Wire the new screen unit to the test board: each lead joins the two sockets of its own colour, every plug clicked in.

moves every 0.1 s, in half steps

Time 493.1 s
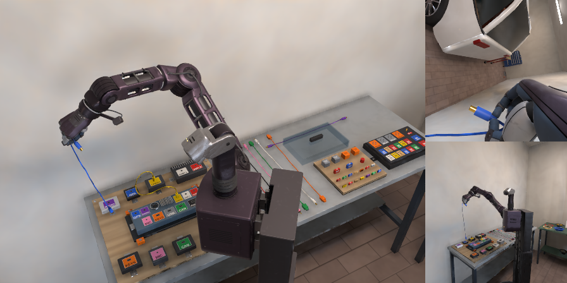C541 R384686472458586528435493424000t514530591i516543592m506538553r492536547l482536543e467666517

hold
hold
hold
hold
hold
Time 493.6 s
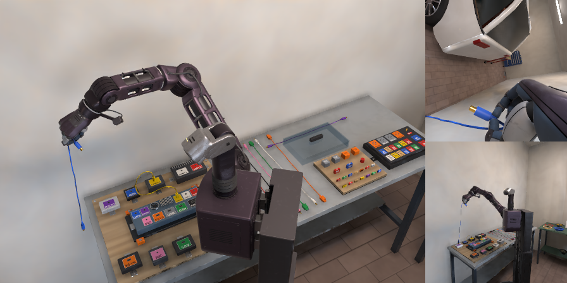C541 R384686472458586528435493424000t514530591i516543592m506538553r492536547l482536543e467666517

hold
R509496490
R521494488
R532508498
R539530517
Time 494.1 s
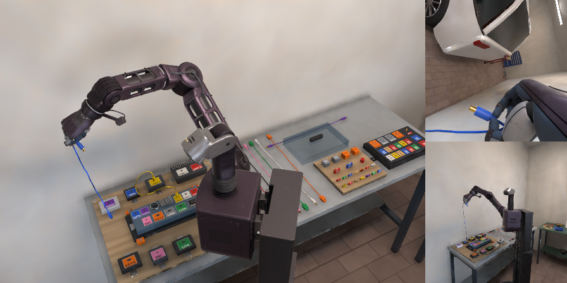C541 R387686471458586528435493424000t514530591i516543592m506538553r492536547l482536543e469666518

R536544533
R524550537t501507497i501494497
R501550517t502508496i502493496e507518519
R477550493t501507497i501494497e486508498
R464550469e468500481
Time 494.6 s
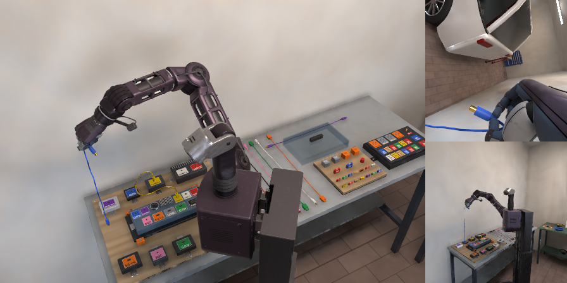C541 R392696477458586528435493424000t514530591i516543592m506538553r492536547l482536543e473670525

R464550461e461500477
R479550468e471502484
R498550480e486506498
R511550497e501510511
R516548509e507514517
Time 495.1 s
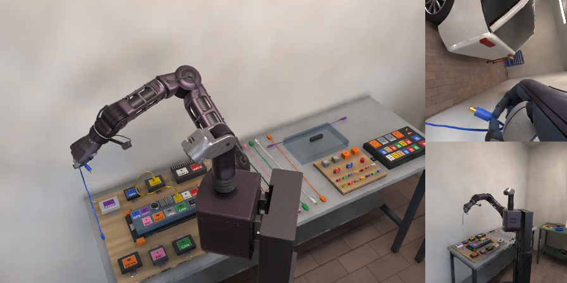C541 R387709471458586528435493424000t514530591i516543592m506538553r492536547l482536543e468671522

R511548512e505516516
R503548509
R493546521
R488542536
R485534554502498501500
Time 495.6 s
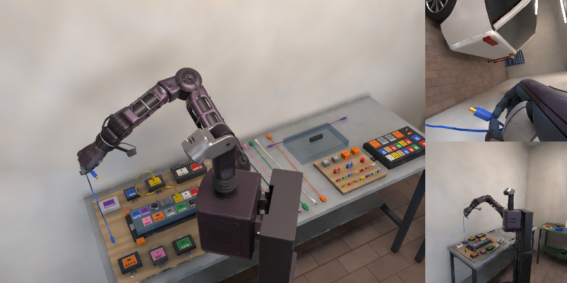C541 R387720476458586528435493424000t514530591i516543592m506538553r492536547l482536543e468677527

R482530562503498503500
R481534565506500508500
R481540565511500512500e515530526
R480544567514498515500e517532526
R480544567513498517500e515534524
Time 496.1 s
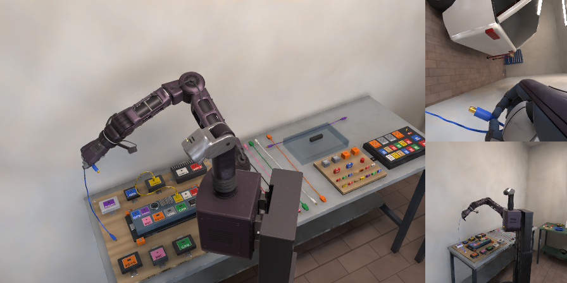C541 R382729493452581532437493423000t514530591i516543592m506538553r492536547l482536543e471685534

R479542573513500517500e517540526
R476538581513500517500e515554530
R474538586513498517500e516556528
R476538587513498517500
R478546581513498517500
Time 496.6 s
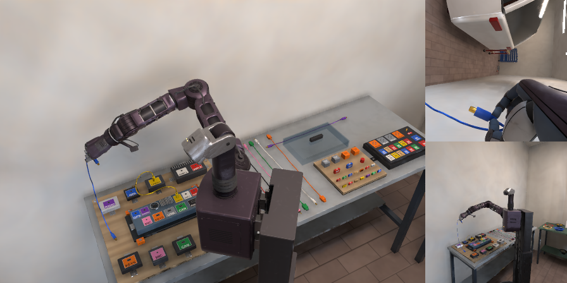C541 R376739513440570540439493421000t514530591i516543592m506538553r492536547l482536543e475696540

R478558575512500514500
R482576563512500514500
R487588553512498514500
R500598546512498516500
R516600543512498516500
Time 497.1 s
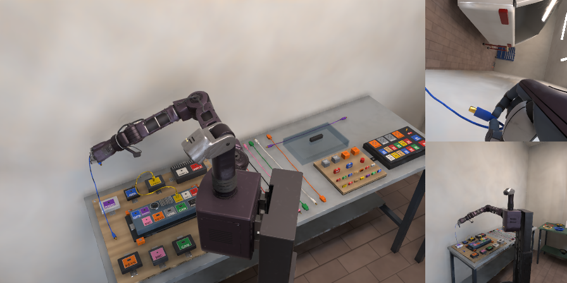C541 R372757529432557546440493420000t514530591i516543592m506538553r492536547l482536543e476713544

R539600542512500514500
R555596543510500514500
R563588539510500514500
R564582537509498511500
R555586532510498509500
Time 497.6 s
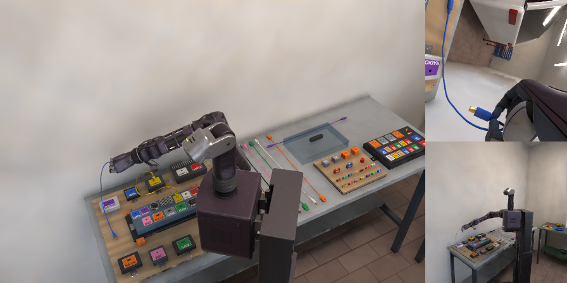C541 R384778539426545550442493419000t514530591i516543592m506538553r492536547l482536543e491737545

R544598527508498509500
R531600516
R517592507501502503500
R506562502
R501530498
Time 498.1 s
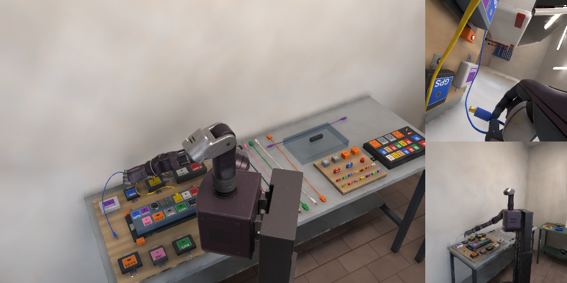C541 R390798544424541550443493418000t514530591i516543592m506538553r492536547l482536543e498757537

hold
hold
hold
R499500497
hold
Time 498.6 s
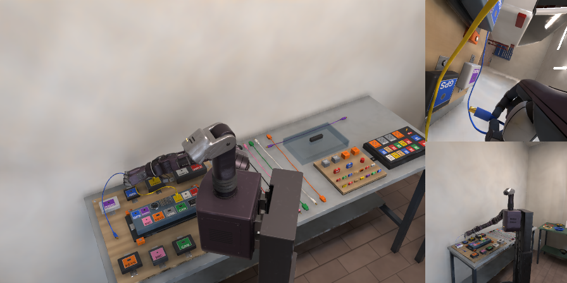C541 R390800544424540551442493419000t514530591i516543592m506538553r492536547l482536543e498758537

R497500497
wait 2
R501500498
hold
R501504498
R498522499497500501500
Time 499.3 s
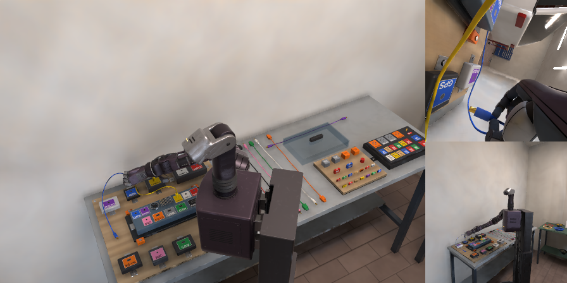C541 R390800544424540551442493419000t514530591i516543592m506538553r492536547l482536543e498758537

R496540501494500504500
R494550500492500506500
R496546499492500506500
R499528497
R501512498
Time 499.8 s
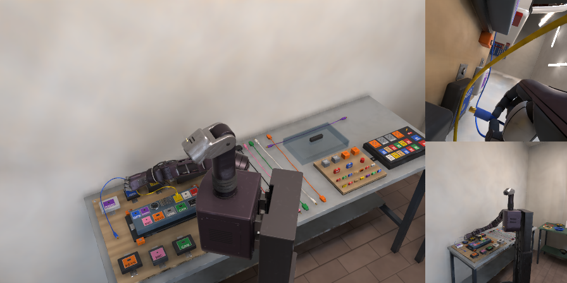C541 R389810544422540548443487419000t514530591i516543592m506538553r492536547l482536543e495767530

hold
hold
hold
hold
hold
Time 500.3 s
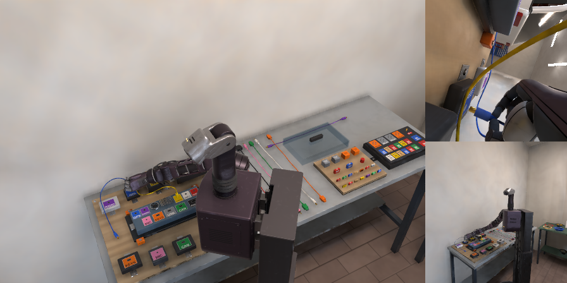C541 R389810544422540548443487419000t514530591i516543592m506538553r492536547l482536543e495767530

R499504497
R499508497503500499500
R499512497
R501512496
R504510495
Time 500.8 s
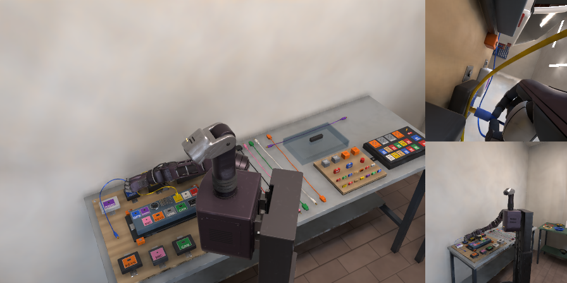C541 R389811544423540549443488419000t514530591i516543592m506538553r492536547l482536543e495768529

R506508494
R504508495t502508496i501493496
Rt503509496i502492495
Rt503510495i502491494
Rt503512494i502490493
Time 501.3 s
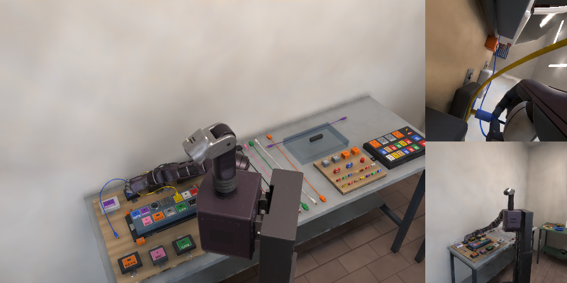C541 R390812543422540549443488419000t513530591i516544592m506538553r492536547l482536543e495768529

Rt504513493i503489492
Ri503488492
hold
hold
R500508500497500501500
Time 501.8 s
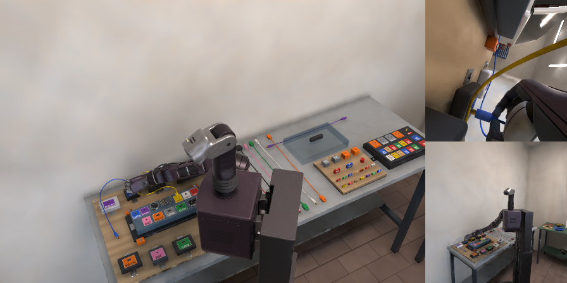C541 R390812543422540549443488419000t512530591i516543592m506538553r492536547l482536543e495768529

R502510501495500503500
R502510501495500503500
R502512501
hold
R501512498
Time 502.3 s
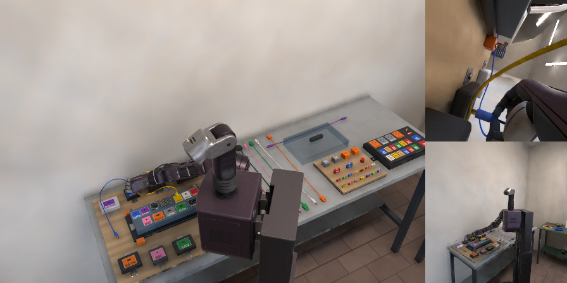C541 R390812543422540548443485419000t512530591i516544592m506538553r492536547l482536543e495769528

hold
hold
R501514498500500500500
hold
R503516499500500500500
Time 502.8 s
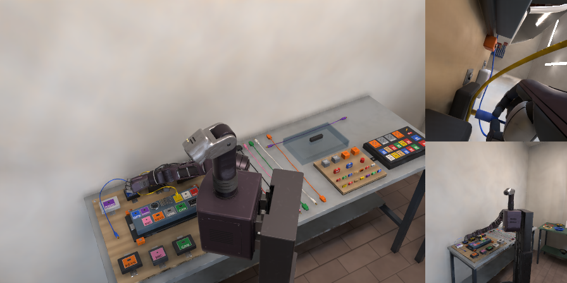C541 R390812543421539548443484419000t512530591i516544592m506538553r492536547l482536543e495770528

hold
hold
hold
R501508498
R501500498
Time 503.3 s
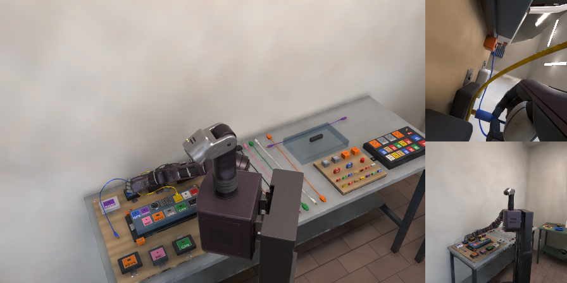C541 R390812543421539548443484419000t512530591i516544592m506538553r492536547l482536543e496770528

R499490497
R499484497
R499486497t503512494i502490494
Rt502508496i502493496
Rt502507497i501494497
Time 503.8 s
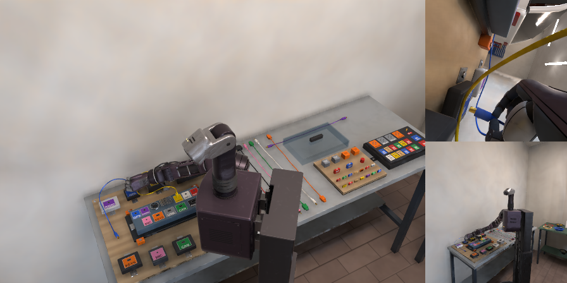C541 R390809543422539548443484419000t514530591i516543592m506538553r492536547l482536543e497768529

hold
R501500498
hold
hold
R496502499503500499500
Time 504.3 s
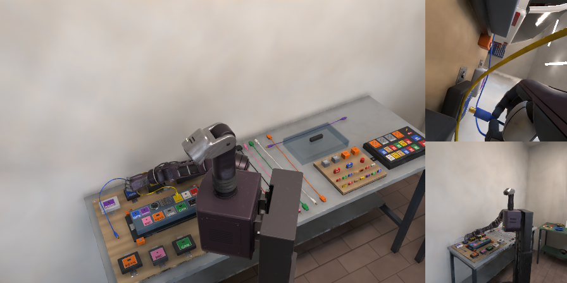C541 R390809543421539548443484419000t514529591i516543592m506538553r492536547l482536543e497768529

R494502500504500495500
R493502502504500495500
R497502501
hold
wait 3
R501502498
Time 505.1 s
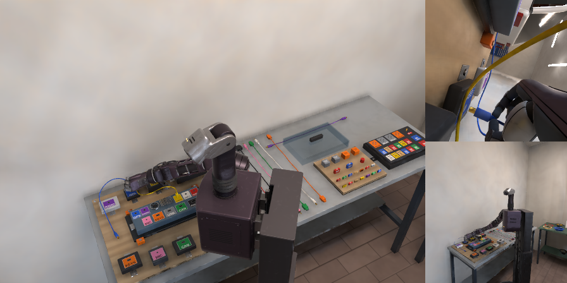C541 R389810544422540549443487419000t514529591i516543592m506538553r492536547l482536543e495767530

R503502499
hold
hold
hold
R499504497
R497508497
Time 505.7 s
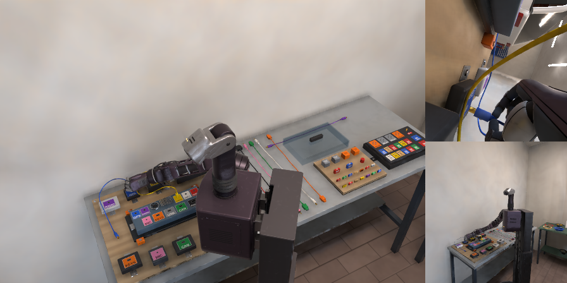C541 R389810544422540549443487419000t514529591i516543592m506538553r492536547l482536543e495767530

R499510497
R501512498
R504510495
R504510493t502508496
Rt503509495i502492495
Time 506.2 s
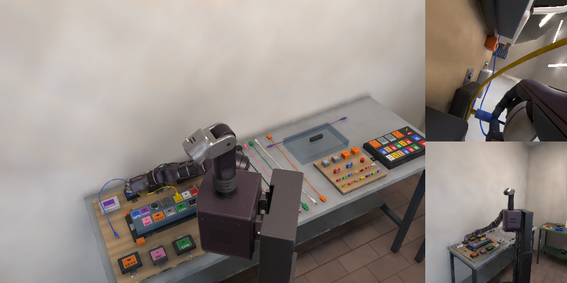C541 R390812543422540549443487419000t513530591i516543592m506538553r492536547l482536543e495768529

Rt503510495i502491494
Rt503512494i502490493
Rt503513493i502489492
Rt504514493i503488492
hold
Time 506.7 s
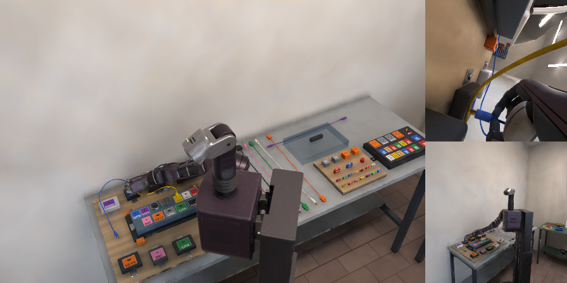C541 R390812543422540549443487419000t512530591i516543592m506538553r492536547l482536543e495768529

R504510499497500503500
R504510499494500504500
R504512499
hold
R500512500500500500500
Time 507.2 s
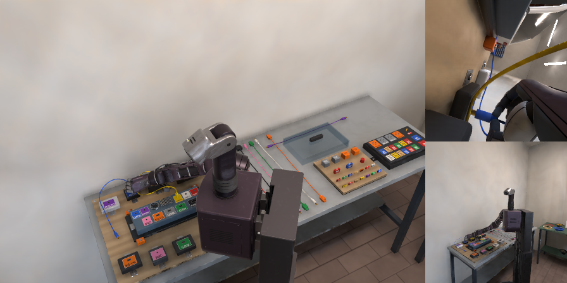C541 R390812543421539548443484419000t512530591i516543592m506538553r492536547l482536543e496770528

hold
R501512498
hold
hold
R501514498
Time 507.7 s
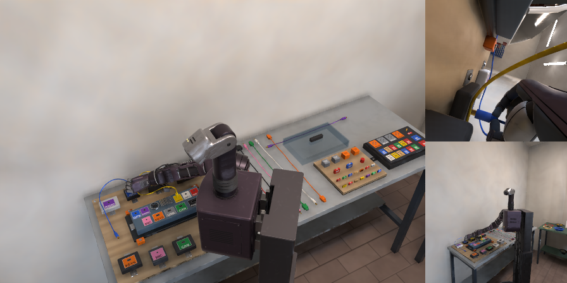C541 R390812543421539547443483419000t512530591i516543592m506538553r492536547l482536543e496770528

R501514498501500496500
R501516498
hold
R500516500
hold
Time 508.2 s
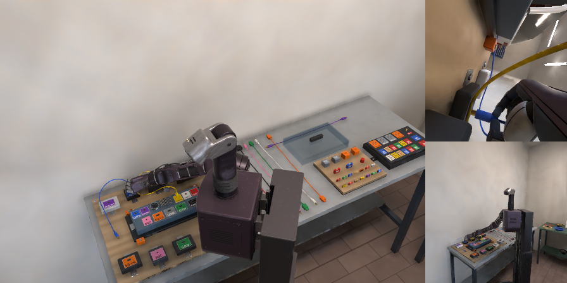C541 R390812543421539548443484419000t512530591i516544592m506538553r492536547l482536543e496770528

hold
hold
R501508498
R501500498
R501492498
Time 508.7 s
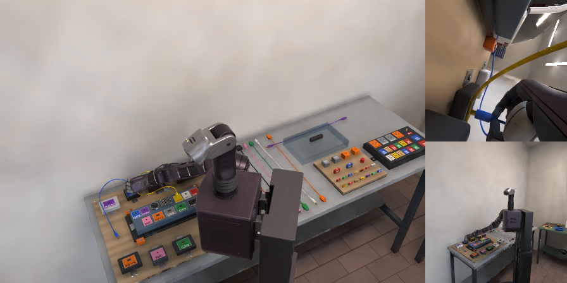C541 R390812543421539548443485419000t512530591i516543592m506538553r492536547l482536543e496769528

R501486498
R501486498t503512493i502489493
Rt502508496i501493496
Rt502507496i501494496
hold
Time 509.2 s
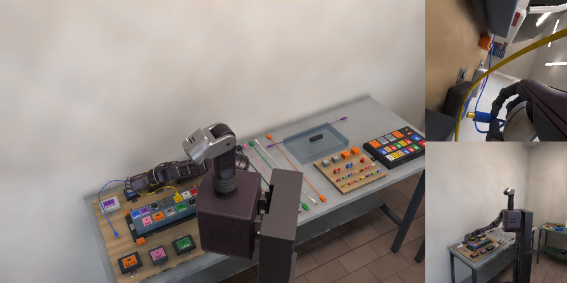C541 R390809543422540548443485419000t513530591i517543592m506538553r492536547l482536543e497768530

hold
hold
hold
hold
hold
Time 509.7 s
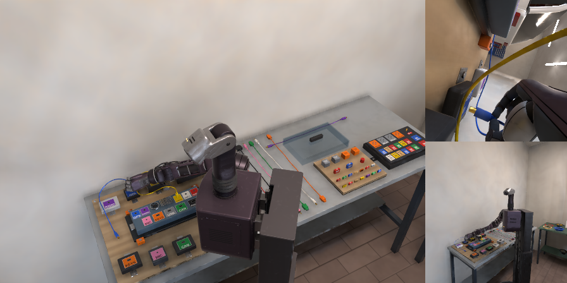C541 R390809543422540548443485419000t513530591i516543592m506538553r492536547l482536543e497768530

hold
R494502498
R488502498
R484504499
R484504499498500499500
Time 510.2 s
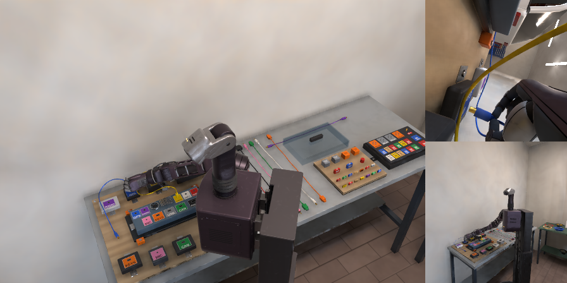C541 R388810543421540548443485419000t513530591i516543592m506538553r492536547l482536543e495768529

hold
hold
hold
hold
hold
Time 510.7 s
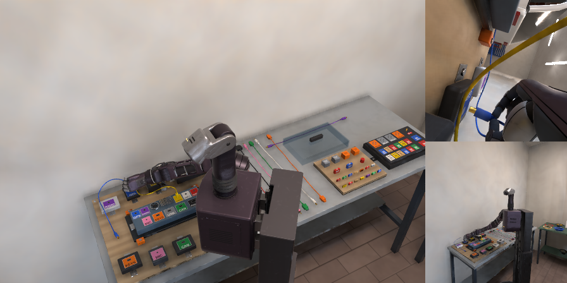C541 R387810543422540547443484419000t513530591i516543592m506538553r492536547l482536543e493768529

hold
R502502501
R504502501
R504504501
R504504501
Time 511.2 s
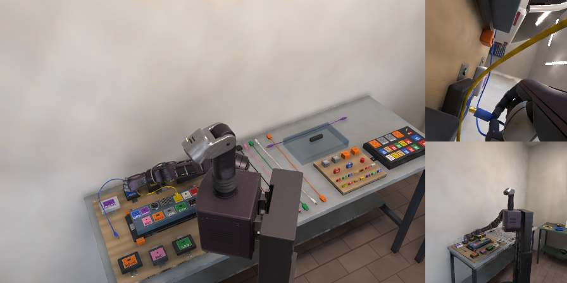C541 R388810544422540547443484419000t513530591i516543592m506538553r492536547l482536543e494768529

R504504501
R504506499
R505508497
R506508496
R506508496
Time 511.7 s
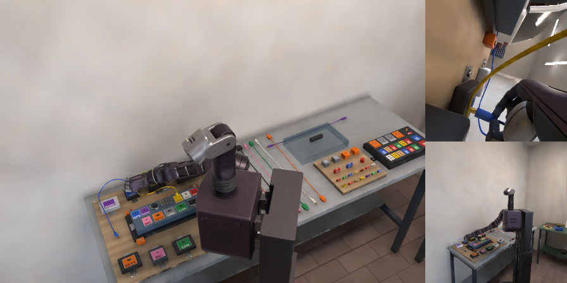C541 R389811544422540547443484419000t513530591i516543592m506538553r492536547l482536543e494769529

R506510494t502509496i501492496
Rt503510495i502491494
Rt503511495i501490494
Rt503512494i500489492
R503510499501500498500t504513493i502488492
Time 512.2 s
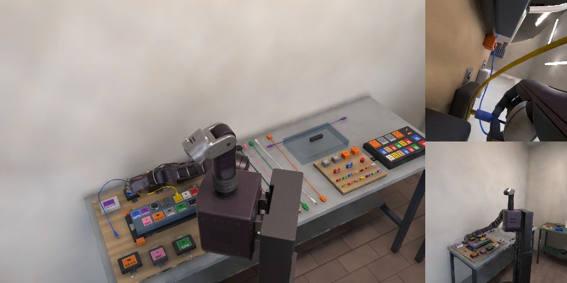C541 R390812543421540547443484419000t512530591i516544592m506538553r492536547l482536543e495769528

R501508498i503487491
Rt504514493
hold
hold
R503510499497500501500
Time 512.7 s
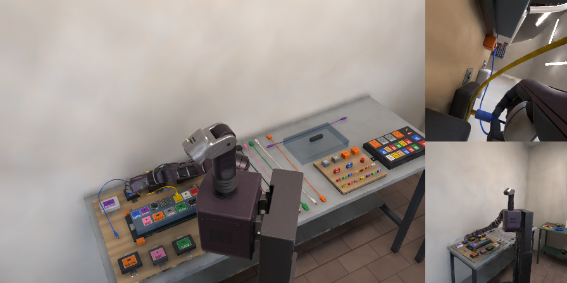C541 R390812543421540547443484419000t512531591i516544592m506538553r492536547l482536543e495769528

R504510499496500505500
R504512499
R503514499
hold
hold
R503514499498502499500
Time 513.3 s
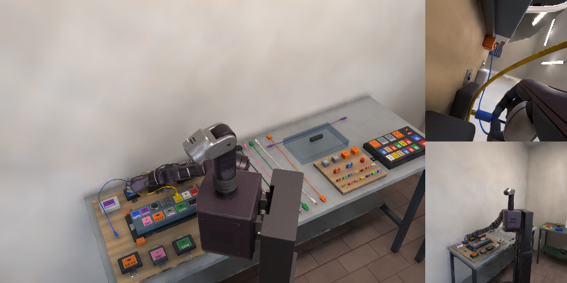C541 R390812543420538547444481419000t512531591i516544592m506538553r492536547l482536543e495771527

R503516499496502501500
hold
R503518499
hold
hold
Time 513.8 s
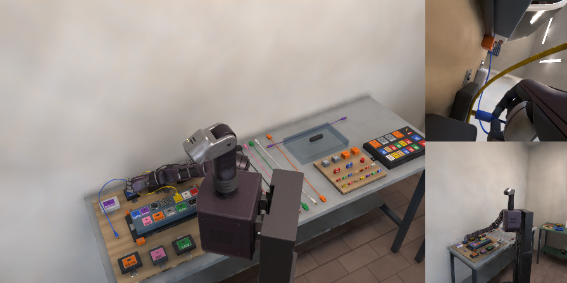C541 R390812543420538547444479420000t512531591i516544592m506538553r492536547l482536543e496771526

R501510498
R501500498
R501492498
R499486497
R499486497t504512493i503489493
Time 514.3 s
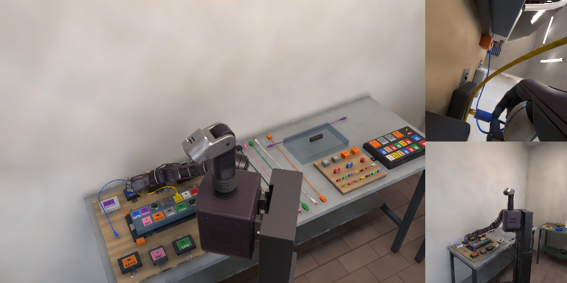C541 R390810544421539547443479420000t512531591i516543592m506538553r492536547l482536543e497770528

Rt503508496i502492496
Rt503507496i501494496
hold
hold
hold
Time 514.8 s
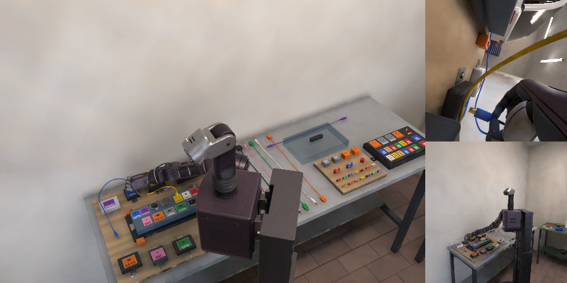C541 R390809543421539547443479420000t513530591i516543592m506538553r492536547l482536543e497770528

hold
hold
R499502497504500495500
R496504499507500492500
R496504501506500494500
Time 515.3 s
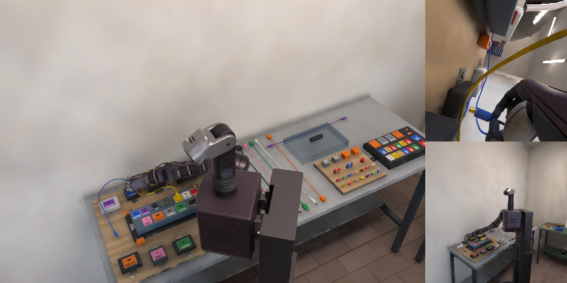C541 R390810543422540547443483420000t513530591i516543592m506538553r492536547l482536543e496768529

R496502499
hold
hold
hold
R501504498
R500506500503498499500
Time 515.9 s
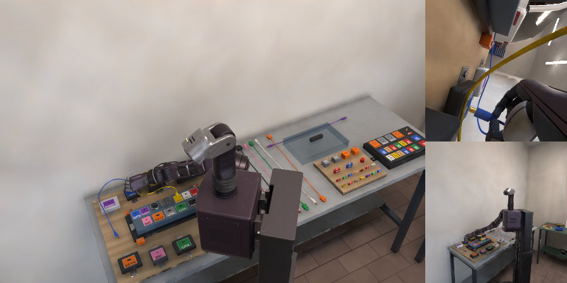C541 R390810544422540548443484420000t513530591i516543592m506538553r492536547l482536543e496768529

R501510498
R501512498
R504510495
R506510494
Rt503508496i502492496
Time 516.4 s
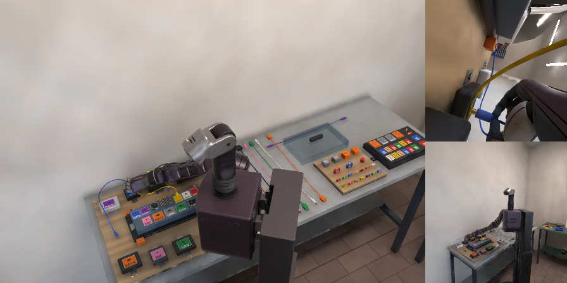C541 R390812543422540548443485419000t512530591i516544592m506538553r492536547l482536543e496769529

R503508497t503510495i502491494
Rt503511495i502490494
Rt504512494i503489493
Rt504513493i503488492
Ri503487491
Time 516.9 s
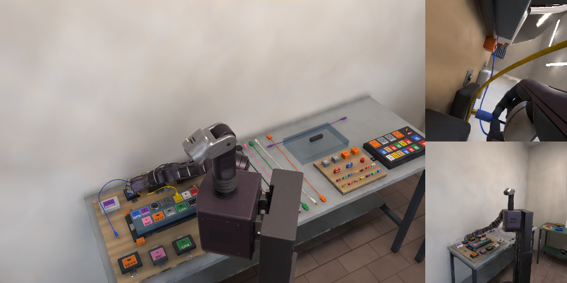C541 R390812543422540548443485419000t512530591i516544592m506538553r492536547l482536543e496769529

R501504498
R501498498
R501492498
R501486498i503488492
R501488498t503509495i502492495
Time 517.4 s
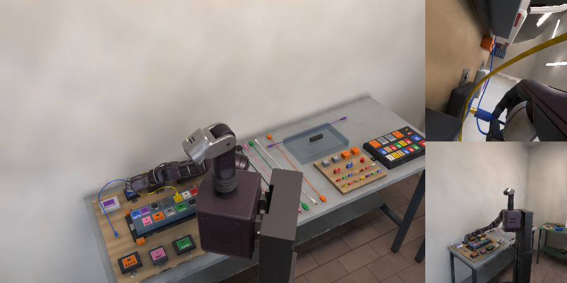C541 R390810543422540548443485419000t513530591i516543592m506538553r492536547l482536543e497768530

Rt502507496i501494496
hold
hold
hold
R492502499
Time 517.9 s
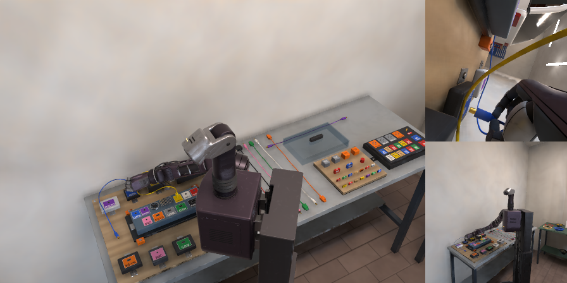C541 R390810543422540548443485419000t513530591i516543592m506538553r492536547l482536543e497767530

R487502500499500502500
R490502499
hold
hold
hold
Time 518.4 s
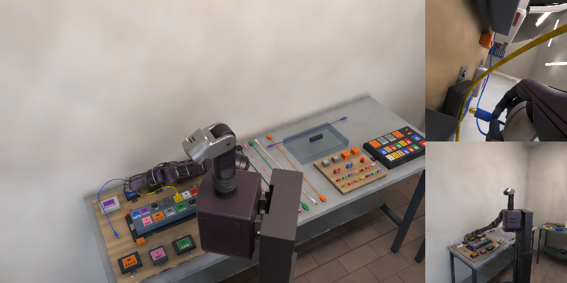C541 R389810543421540547443484419000t513530591i516543592m506538553r492536547l482536543e495768529

hold
R498502499
R498504499
R500506500
R501510498
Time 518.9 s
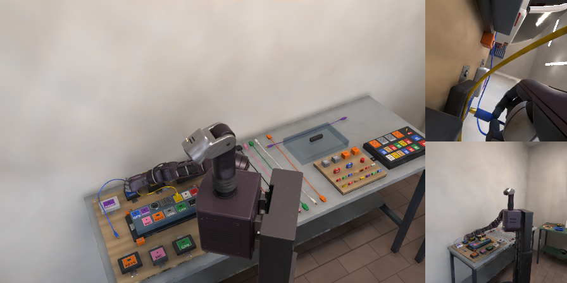C541 R389811544422540547443484419000t513530591i516543592m506538553r492536547l482536543e495768529

R503512497
R506512496
R508510494
Rt503508496i501492496
Rt504510496i502491495
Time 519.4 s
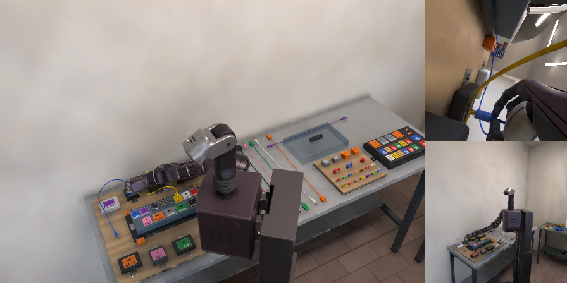C541 R390811543421539547444484419000t513530591i518544592m506538553r492536547l482536543e495769528

Rt503511495i501489494
Rt503512494i500488493
R501510498t504513493i502488492
Rt504514492i503487491
R501504498
